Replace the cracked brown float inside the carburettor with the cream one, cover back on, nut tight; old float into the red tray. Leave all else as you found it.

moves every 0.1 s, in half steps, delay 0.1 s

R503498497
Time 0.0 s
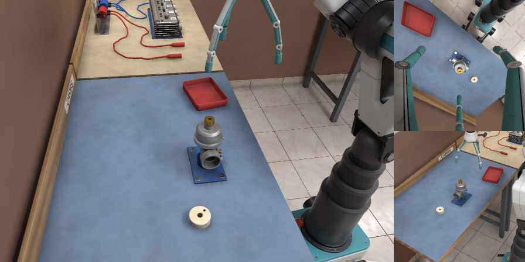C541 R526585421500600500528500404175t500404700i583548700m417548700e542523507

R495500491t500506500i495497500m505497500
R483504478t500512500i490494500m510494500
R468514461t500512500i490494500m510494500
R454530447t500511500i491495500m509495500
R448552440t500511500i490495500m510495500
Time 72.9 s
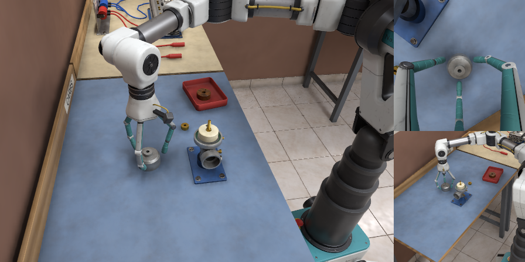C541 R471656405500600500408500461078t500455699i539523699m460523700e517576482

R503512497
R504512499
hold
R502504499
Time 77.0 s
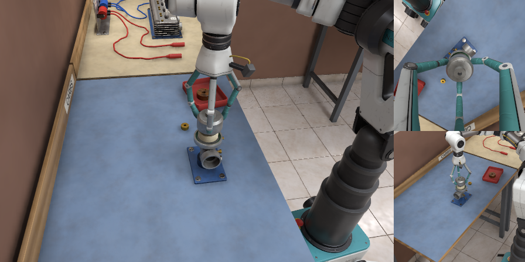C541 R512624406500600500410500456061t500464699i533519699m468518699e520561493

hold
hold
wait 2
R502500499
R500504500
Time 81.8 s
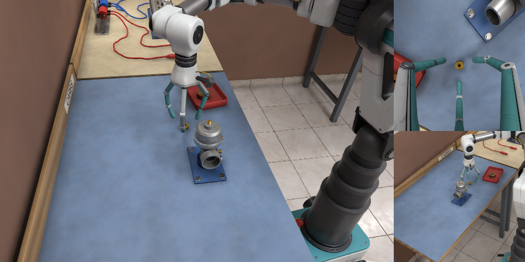C541 R496656444500600500411500455074t500457699i538522699m462522699e535575523

hold
hold
R501500498t500505500i495497500m505497500
R501504498t500511500i490495500m510494500
R501510498t500512500i490494500m510494500
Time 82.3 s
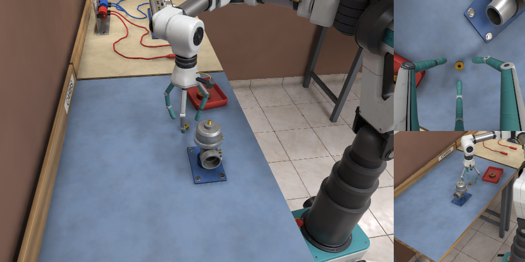C541 R496656444500600500411500455063t500463699i533519699m467519700e535575523

R502512499t500511500i490494500m510494500
R504514499t500502500i497498500m503498499
R504514499m501500500
R504514499t500503500i497498500m503498500
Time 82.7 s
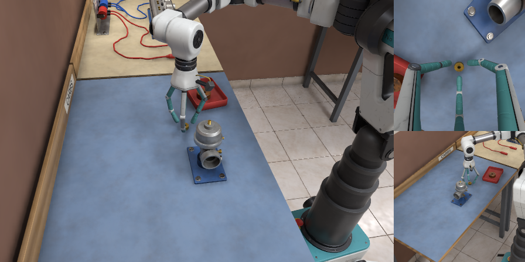C541 R496658444500600500411500455046t500470699i525515699m475514699e534576523

R502514499i495497499m505497499
R502510499t500508499i490494498m510494498
R501506498t500501500i499500500m501500500
Rt500503500i497499500m503498500
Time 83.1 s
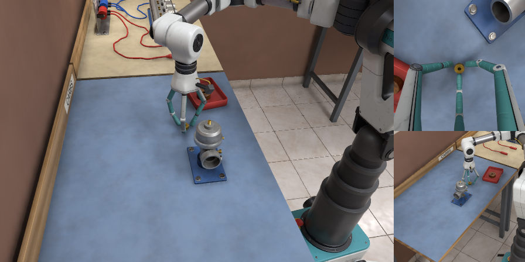C541 R496661444500600500411500455030t500477699i518510698m482510698e534577523

Rt500498501i504502502m496502502
hold
Rm497502501
hold
Rt500505500i495497500m505497500
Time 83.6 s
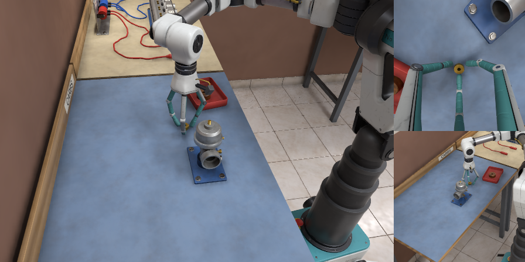C541 R495661444500600500411500455037t500475699i522512700m478512700e534577523

hold
Rt500505500i495497500m505497500
Rt500505500i495497500m505497500
Rt500505500i495497500m505497500
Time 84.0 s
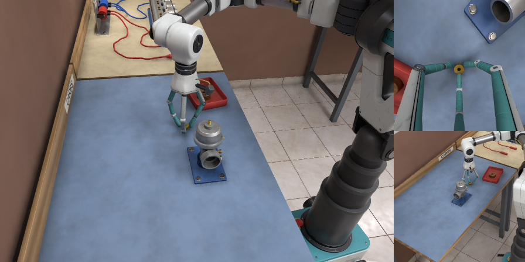C541 R495661444500600500411500455024t500481700i516509700m484509700e534577523

Rt500500499i499500500m501499500
Rt500504498i493496497m506497497
Rt500508498i489494496m510494496
R502488499t500508498i490494496
R504472499m509495497
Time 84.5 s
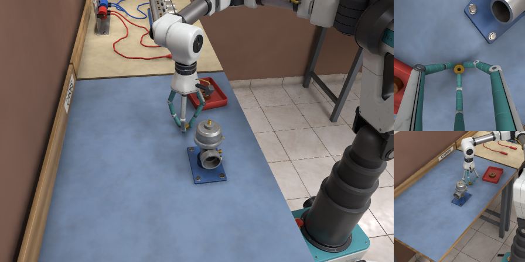C541 R495661444500600500411500455022t500482699i515508700m486508700e534577523

R503446497500498500500
R505422495500492500500
R507396488500482500500
R511378478500474500500e493456490
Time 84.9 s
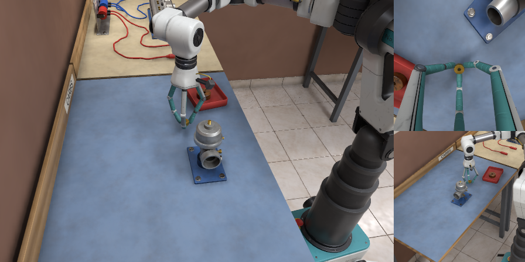C541 R496653443500600500411499454021t500482699i515509700m486508700e534574523

R517366466500468500500e489450482
R524364452502464499500e481446470
R530370437502462499500
R537378423502462499500
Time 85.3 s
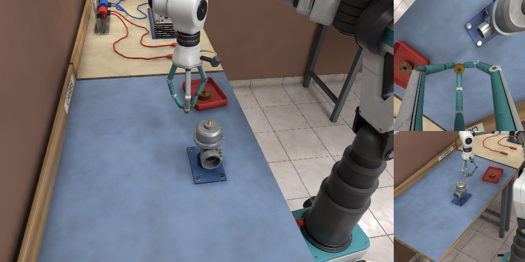C541 R498634438499600500420499439021t500482699i515509700m486508700e532566519

R543392409500462500500
R550406397500462500500
R552428390500462500500
R553448387500464500500e464470410
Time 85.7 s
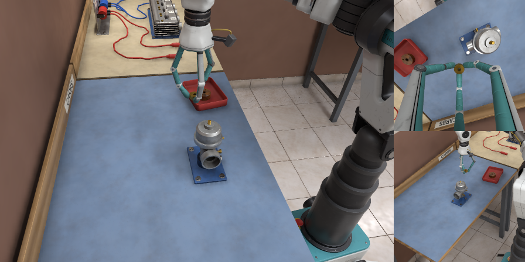C541 R504617425500600500434500425021t500482699i515509700m486508700e526559507

R547476395499468498500e470478415
R542502413500474500500e477490432
R530524437500482500500e483508455
R519538464
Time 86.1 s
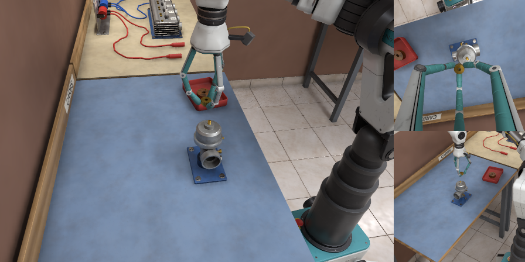C541 R511614409500600500448500415021t500482699i515509700m486508700e521556495

R510534483
R505522495
hold
hold
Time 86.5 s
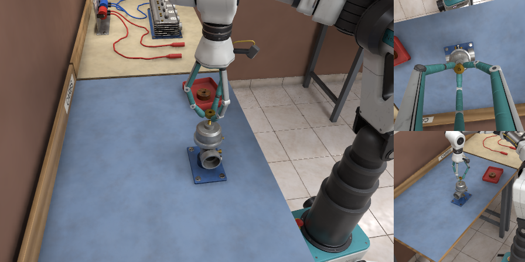C541 R512619406500600500450500413021t500482699i515509700m486508700e521559493

hold
hold
Ri491493496
R503502497
R503506497
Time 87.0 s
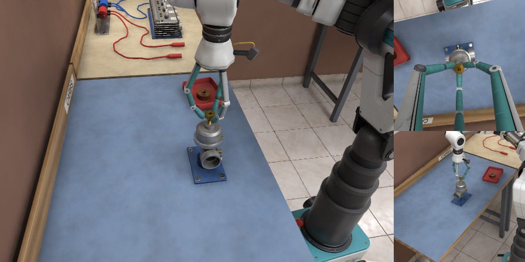C541 R512619406500600500450500413021t500482699i515508700m486508700e521559493

R503510497
R503512497
R503512497
R501510498
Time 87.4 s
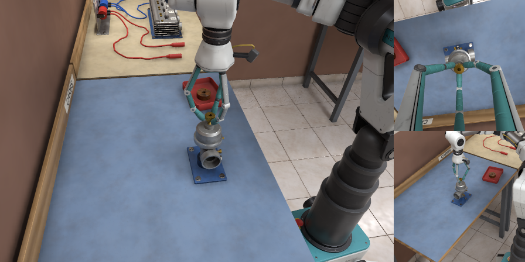C541 R512621406500600500450500413021t500482699i515508699m486508700e520560493

R504508499
hold
R504500499
hold
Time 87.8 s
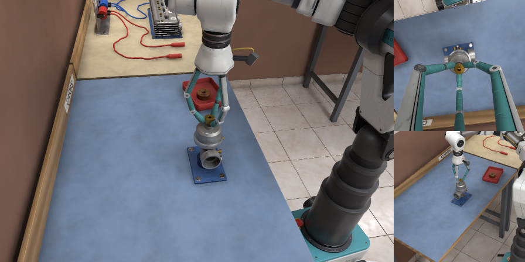C541 R512622406500600500450500413021t500483699i515508699m486508700e520560493

hold
R504500499500528500500t500509497i487491495m513492495
R504500499500562500500t500510497i486490495m514491494
R504500499500598500500
R504500499500624500500e503488503
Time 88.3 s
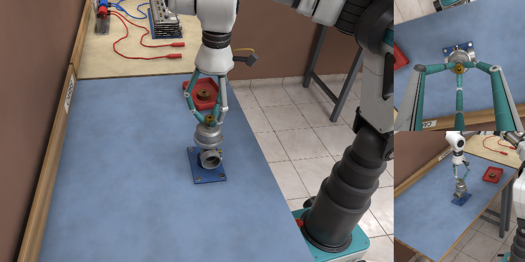C541 R512622406500600500436500423021t500483699i515508699m486508699e520560493

R504498499500640500500t500510497
R504498499500646500500i486491495
R506498498500650500500
R506498498500650500500
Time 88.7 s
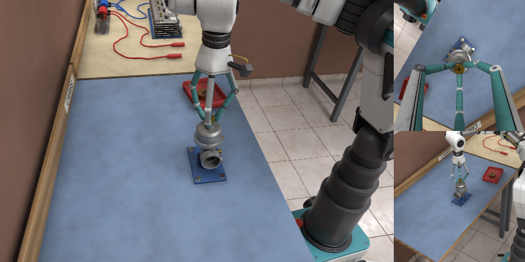C541 R512622406500600500401500484021t500483699i515508699m486509699e521558494

R503498497500650500500e503488503
R503498497500650500500
R503498497500650500500
R503498497500650500500m512490495
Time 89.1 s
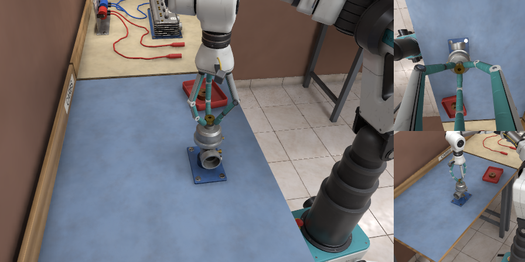C541 R512622406500600500419500559021t500483699i515508699m487509699e521556494

R503498497500650500500e504488507
R503498497500650500500
R501498498500648500500
R501498498500648500500e506482507
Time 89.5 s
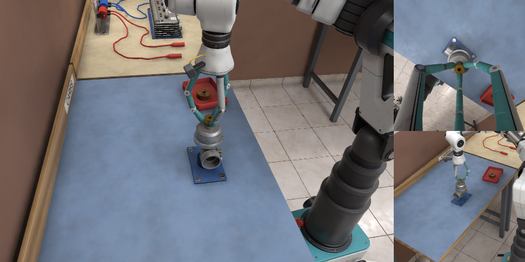C541 R512622406500600500475500597021t500483699i515508699m487509699e521555494

R501498498500650500500
R501498498500650500500i485492494m513489495
R501498498500650500500
R501498498500650500500
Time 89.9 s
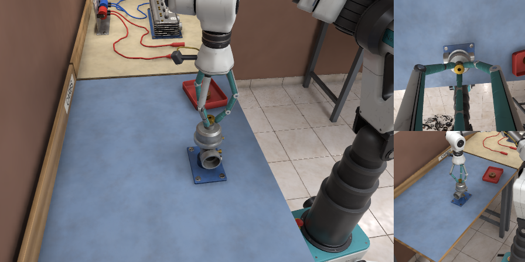C541 R512622406500600500560500580021t500483699i515508699m486508699e522551494

R501496498502650499500e505482503
R501496498502650499500
R501496498502650499500
R502496499501650502500
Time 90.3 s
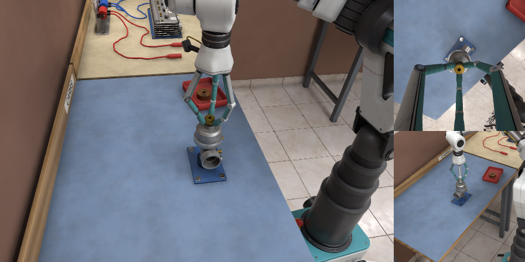C541 R512622406501600500599499514021t500483699i514509699m486508699e523548494

R502496499501650502500e508478506
R502496499500650500500
R502496499500650500500
R502496501500648500500
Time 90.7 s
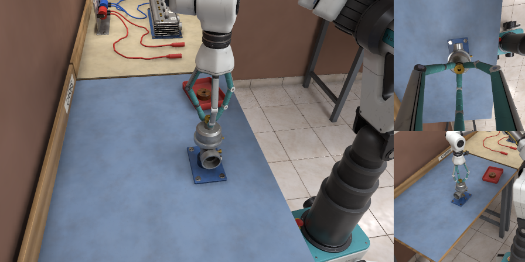C541 R512622406500600500580500439021t500483699i514508699m486508699e524545494

R502496501500634500500
R502496501500614500500e506484500
R502496499500576500500i486490494m514490494
hold
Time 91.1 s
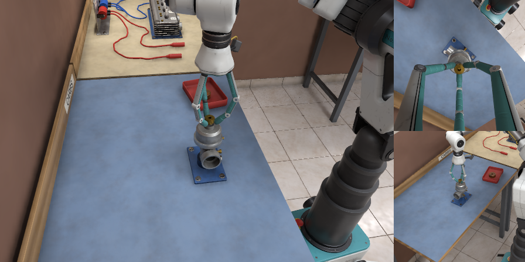C541 R512622406500600500529500404021t500483699i514509699m486508699e525543494

R502496499500518500500
hold
hold
hold
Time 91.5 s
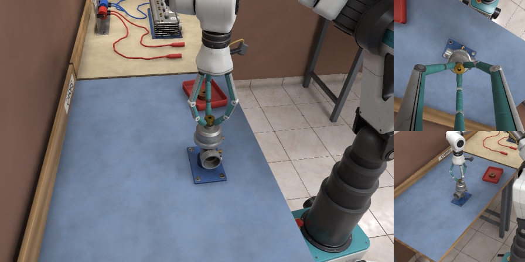C541 R512623406500600500511500401021t500483699i515508699m486508699e525542494

Rt500507498i489493496m510492496
R504496501502494499500t500502499i496498499m503497499
R504496501502470499500t500499500i501500500m499500500
R504496501502440499500t500499500i501500500m499500500
R502498499500404500500t500498500i502500500m499501500
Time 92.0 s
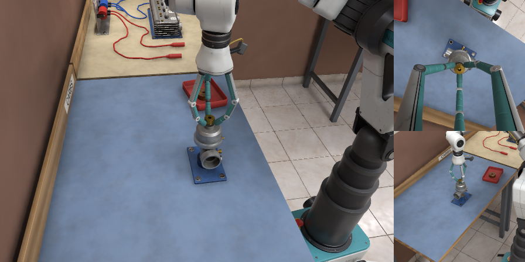C541 R512622406500600500522500403025t500482699i516509700m484509700e525543494

R502498499500378500500t500498500i502501500m499501500e495518505
R502500499500362500500t500499500m500501499
R503498497500356500500
R504498499500352500500
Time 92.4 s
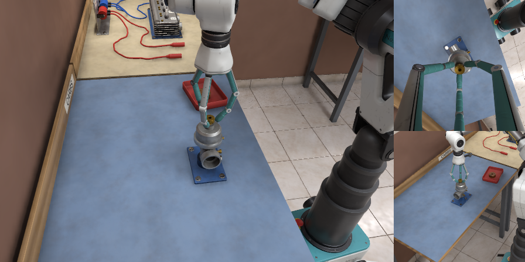C541 R512622406500600500578500438028t500480699i518510700m483510699e524545494

R503498497500350500500
R501498498500350500500e495520505
R501498498500350500500
R503498497500350500500
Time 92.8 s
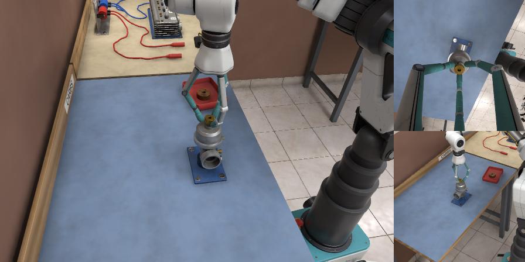C541 R512622406500600500599499512028t500480699i518510700m483510699e523549494

R503498497498350501500
R504498499498350501500e495520505
R504498499500350500500t500499500m498501500
R504498499500350500500
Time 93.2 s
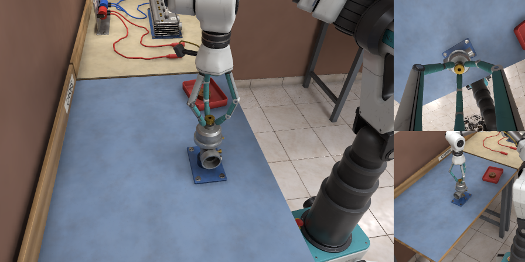C541 R512622406500600500561500579028t500480699i518510700m483510699e522552494

R503498497500350500500
R503500497500350500500t500499501i500501500e498518507
R502498499500350500500
R504498499500350500500
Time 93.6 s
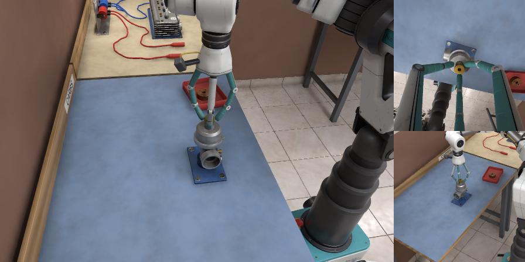C541 R512623406500600500497500600030t500478699i518511700m481511699e522554494

R504498499500350500500
R504498499500350500500e499512504
R504498499500350500500
R502498499500350500500
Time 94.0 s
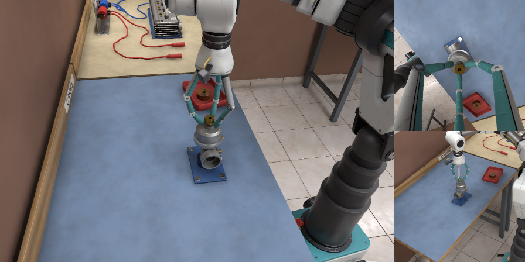C541 R512623406500600500426500568031t500478700i518511700m481511699e521556493

R504500499500350500500
R502500499500350500500
R502498499500350500500e499514504
R504498499500350500500
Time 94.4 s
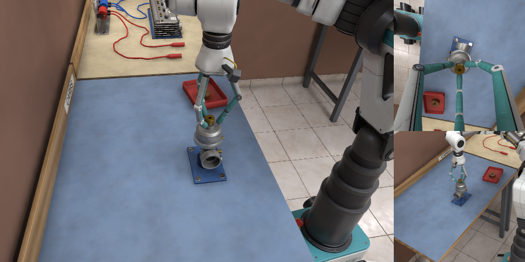C541 R512623406500600500401500485031t500478700i518511700m481511699e521559494

R504496499500354500500
R502498499500368500500
R502498499500388500500
R501498498500422500500
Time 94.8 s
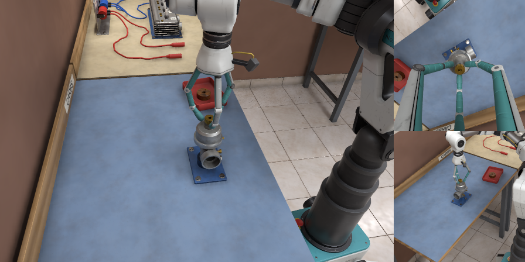C541 R512623406500600500436500423031t500478700i518511700m481511699e520561494

hold
hold
hold
hold
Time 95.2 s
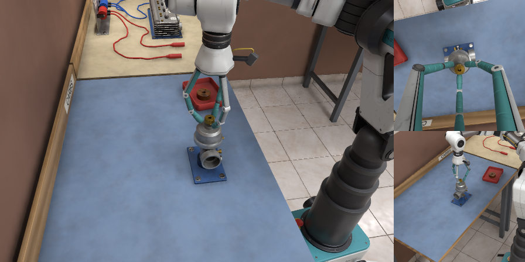C541 R512623406500600500451500413031t500478700i518511700m481511699e520561493

hold
R504498499500502500500t500504500i497498500m501499501
Rt500506500i495497500m503498501
R504498499500504500500t500506500m504498500
R502498499500504500500t500506500i499499500m505497500
